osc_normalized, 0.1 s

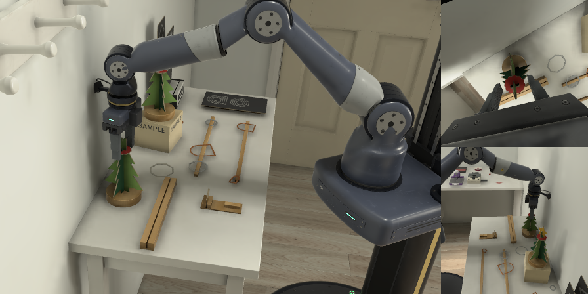R 606 -278 147, 0 0 -100, -71 -70 0, 57. Base. Camera 960 840 867, -42 -75 -52, -89 45 8

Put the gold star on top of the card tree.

[0.001, -0.002, 0.068, 0.000, 0.000, 0.000, -0.03, 0.000, 0.000, 0.000]
